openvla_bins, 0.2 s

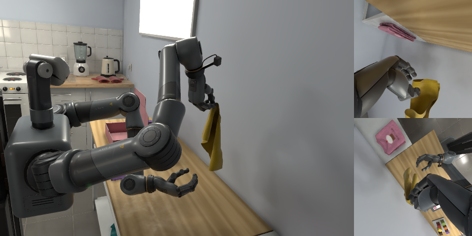R 131 -58 917, 63 28 72, -41 91 0, 0, tips 15 49 119, 24 54 124, 6 56 124, -13 51 121. L 49 220 957, 78 -50 38, -62 -56 55, 31, tips 16 -23 123, 26 -71 125, 6 -70 125, -15 -71 121. Base. Camera 1478, 9 -94 -32

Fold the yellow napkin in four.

128 118 124 129 129 127 0 128 128 128 128 128 128 128 128 128 128 128 128 133 124 132 152 124 124 83 128 129 128 128 128 128 128 127 128 128 128 128 128 128 128
